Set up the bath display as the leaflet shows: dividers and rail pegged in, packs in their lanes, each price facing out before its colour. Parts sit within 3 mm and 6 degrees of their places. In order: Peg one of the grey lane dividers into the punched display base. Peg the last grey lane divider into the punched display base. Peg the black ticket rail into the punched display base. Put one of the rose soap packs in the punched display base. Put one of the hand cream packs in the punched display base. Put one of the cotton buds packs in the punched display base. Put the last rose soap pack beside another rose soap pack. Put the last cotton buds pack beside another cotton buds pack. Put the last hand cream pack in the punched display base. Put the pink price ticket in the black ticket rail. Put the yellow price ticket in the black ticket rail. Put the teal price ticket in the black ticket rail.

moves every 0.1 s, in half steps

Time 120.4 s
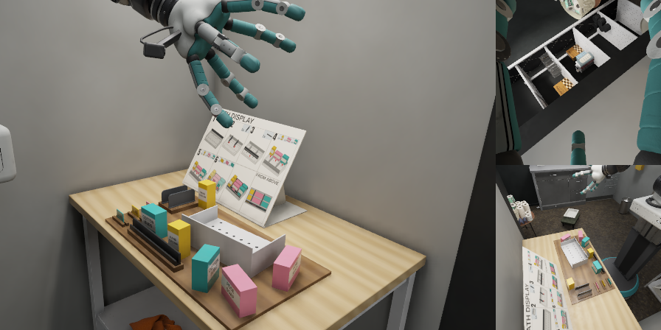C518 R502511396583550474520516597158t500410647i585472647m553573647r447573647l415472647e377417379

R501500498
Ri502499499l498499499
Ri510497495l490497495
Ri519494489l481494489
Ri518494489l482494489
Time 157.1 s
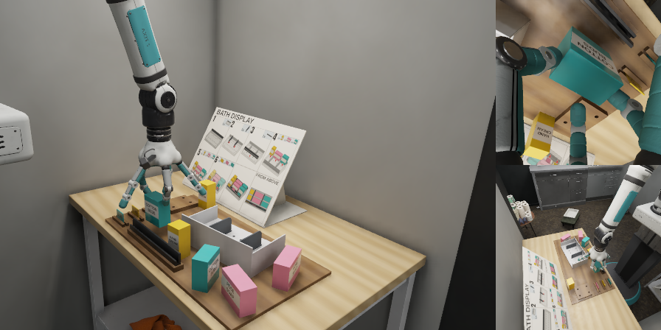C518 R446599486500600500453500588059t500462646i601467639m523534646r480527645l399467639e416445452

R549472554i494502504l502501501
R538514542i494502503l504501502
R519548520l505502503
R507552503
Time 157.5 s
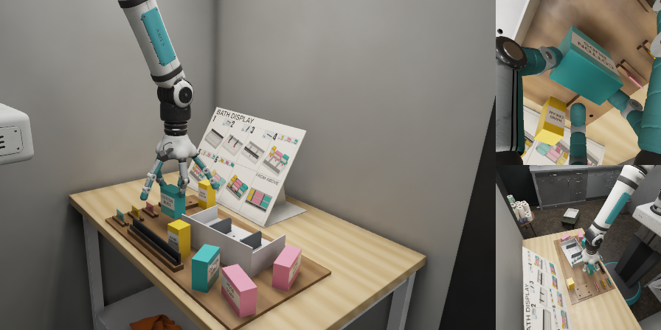C518 R454600495500600500453500588059t500462646i593470643m523534646r480527645l404469642e419450455

R502540496i496501502l504502502
R500528496
R499520497
R499510497m497491498l503501501
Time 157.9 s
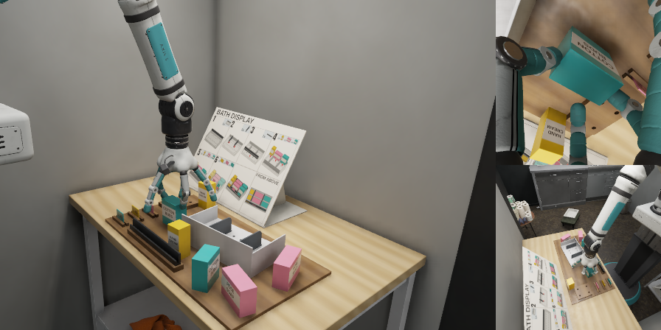C518 R454608495500600500453500588059t500462646i590471645m523534646r480527645l408471644e422455458

hold
hold
hold
hold
Rt500503499m498496499
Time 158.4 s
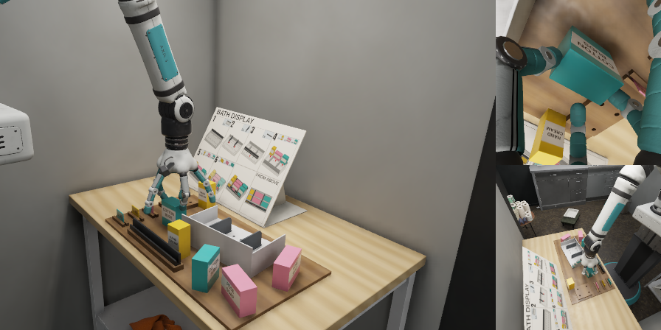C518 R454608495500600500453500588059t500462646i590471645m523534647r480527645l411471645e422456458

R501498498t500501500m499500500
Rt500499500m500501500r500501500
Rm501500500r499501500
Rt500499500m501500500r499502500
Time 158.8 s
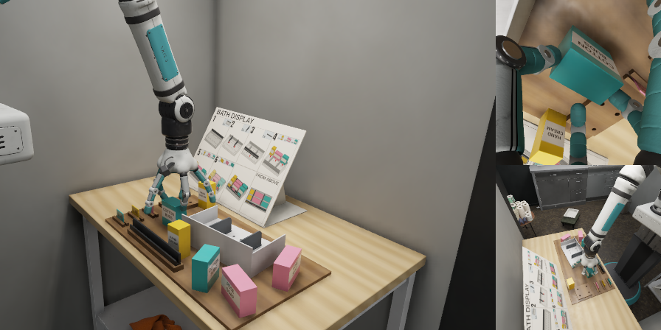C518 R454608495500600500453500588061t500460646i590471645m524535647r480528645l411471645e422456458

Rt500499500m501501500r499502500
Rt500498500m502502500r498502500
hold
Ri505498497m501500500r498503501l494498497
Rt500499500i513496492m500498500r498504501l487496493
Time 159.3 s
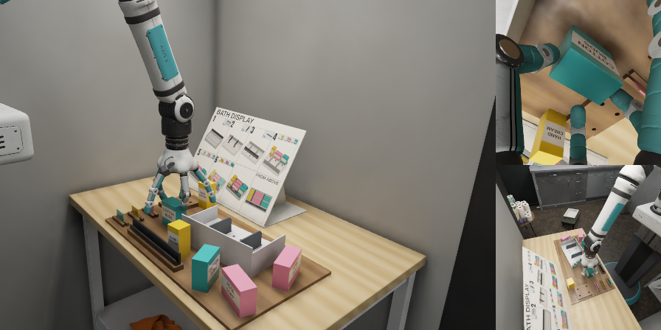C518 R454608495500600500453500588066t500458647i590471645m526537647r478530645l410471645e422456458

Rt500499500i518494489r498504501l487495492
Ri515495490r498503501l487496491
Ri511497492l489496491
R498494499l490497493
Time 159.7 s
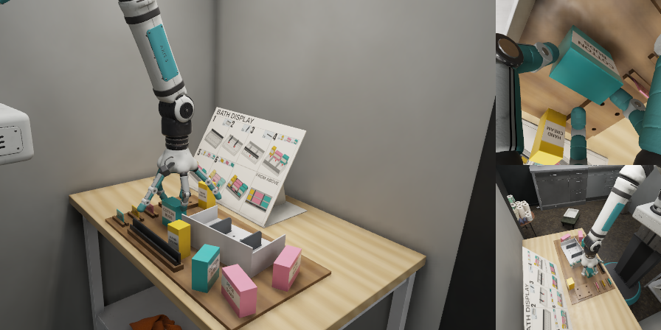C518 R454608495500600500453500588069t500458647i608465633m525535647r476534646l394466635e422456458

R498490499l495498496
R499484497i502499498l497499498
R499476497l499499499
R501468498i501499499
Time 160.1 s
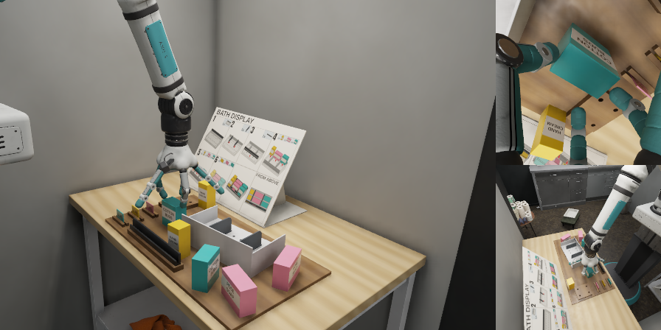C518 R454605495500600500453500588069t500458647i612464630m525535647r475534646l387463630e421453457

R501472498
Ri501500499l498500498
hold
hold
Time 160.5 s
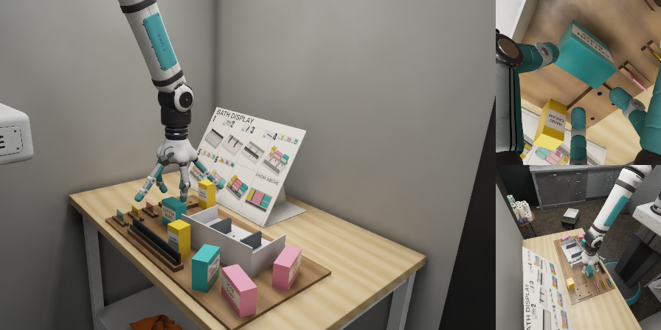C518 R454602496500600500453500588069t500458647i612464630m525535647r475534646l390464632e420451456

hold
R493488477497524496500t500503500m497497500r502497500
R488480455495548496500t500507500m495494500r504495500
R485480444494558493500t500510500m494491500r506492500
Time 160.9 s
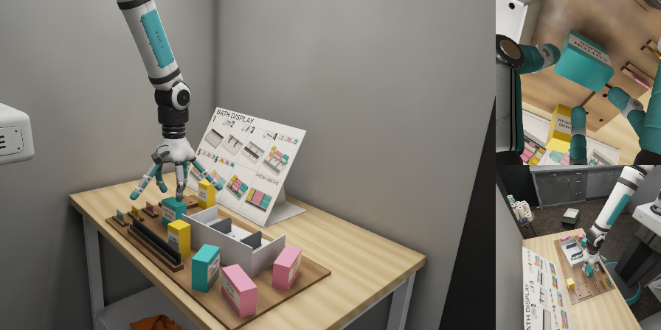C518 R453600491502600498469502595063t500460647i611464631m523533647r477532646l390465632e419448454

R485488444494562493500t500511500m493490500r506491500
R485494444495562491500t500511500m493490500r507490500
R487496443496564489500t500511500m493490499r507490500
R485498444496564489500t500503499m498497498r502498499l498499498
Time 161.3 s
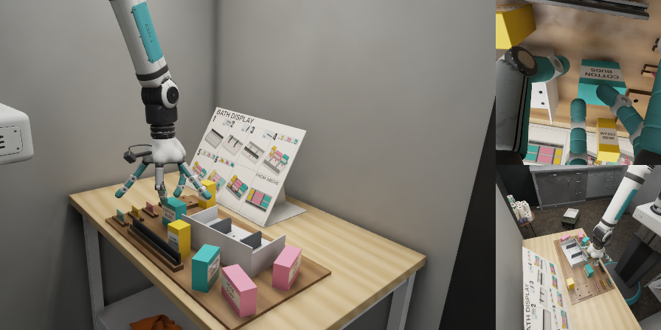C518 R450598479506600493515506599036t500474647i611464631m515521647r484521647l390465632e416444450

R485498444498564490500t500513494i499500500m493490494r507491495l500499500
R485500444499564488500t500502500i502499498m499498500r501498500l498499497
R485504444499562488500t500501502m499499502r501498502
R486514449499556488500t500498503m500501503r500500502
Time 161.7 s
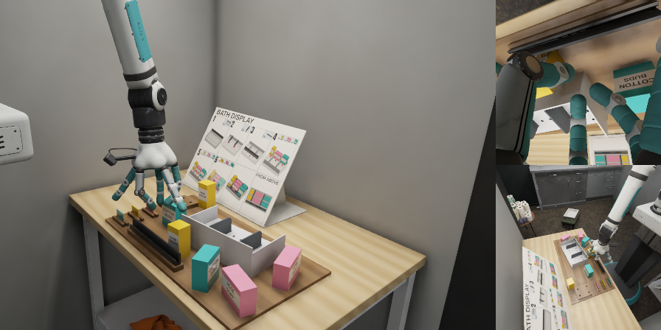C518 R446598467510599488558504581025t500480646i610464632m512517646r487517646l390464632e416441448

R489528457499546488500t500509495i501500499m495494496r505493496l498500498
R492542474499528493500t500501500i501500499m500499500r501499500l496499496
R498548490l498499498
R499532497i503499497m502503502l498499498
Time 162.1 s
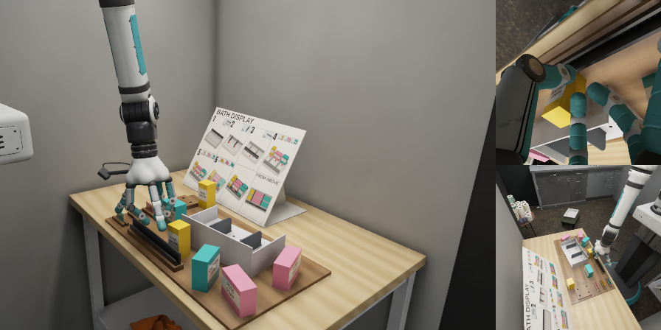C518 R445607462512598485575501566021t500482646i611464631m511515646r489515646l392465633e419447452

R499510497
hold
R499498497l495498495
R501502498
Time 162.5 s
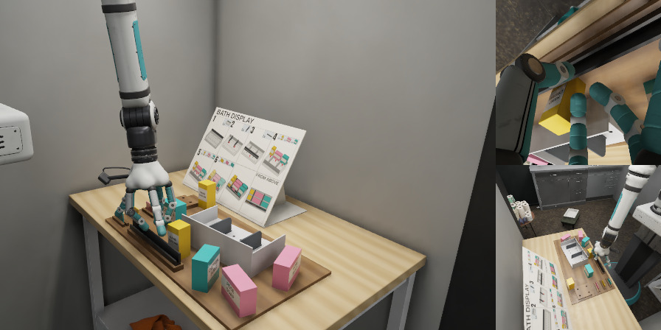C518 R445608462512598485575501566023t500480646i612464630m512516646r488516647l392465634e420448453

R501512498
R498522499l497499498
R498528499
R501528498l497499497
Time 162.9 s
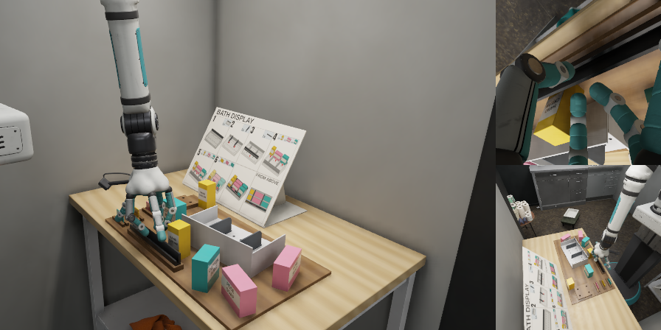C518 R445613462512598485575501566024t500480647i612464630m512516646r488516647l390464632e422452455

R499528497
R499526497
R499520497l499500499
R501514498
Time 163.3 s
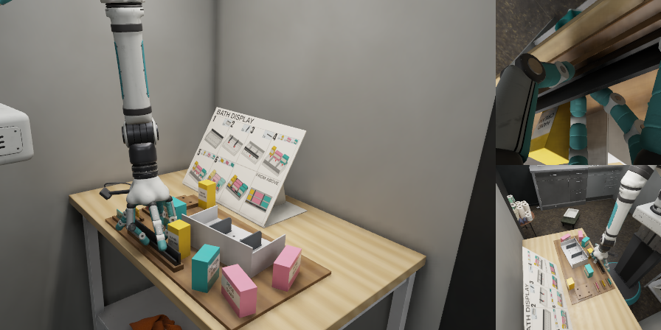C518 R445618462512598485575501566024t500480647i612464630m512517646r488516647l388463629e424457457

hold
R499502497
hold
hold
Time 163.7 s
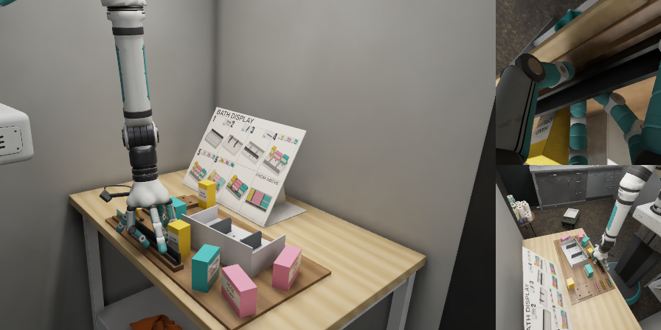C518 R445620462512598485575501566024t500480647i612464630m512517646r488516647l387463629e425458458

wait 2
Rt500503500i501500499m499498500r502497500
Rt500505500m498496500r503496500
Rt500505500r503496500
Rt500505500i502499498m501500500r503496500
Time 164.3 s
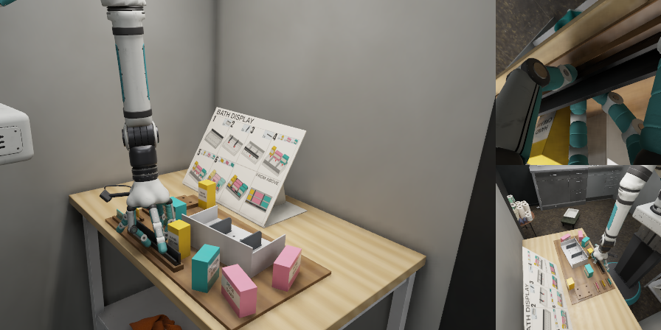C518 R445620462512598485575501566017t500484647i611464631m511515647r491513647l387463629e425458458

Rt500501499m499499499r501499499
Rt500504497i501499499m497496497r502496497l502501502
Rt500508495i497501502m494492496r504493495l505502505
Rt500510494i494502505m494490494r505491494l506502505
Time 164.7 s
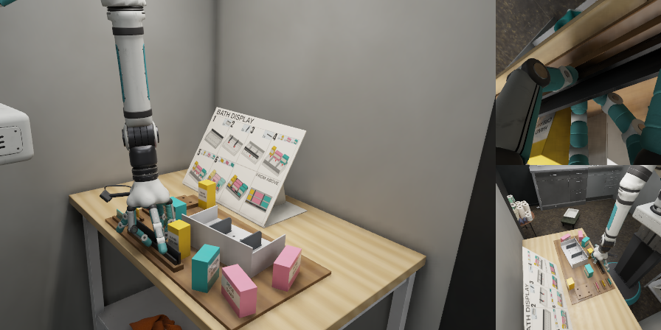C518 R445620462512598485575501566015t500486646i610464632m510515646r492513646l390464632e425458458

R500494496i494502505m495491495l506502505
R500486496i494502505r504491495l506502505
R499478497t500508496i494502505l506502505
R499474497i494502504m498494497l506502504
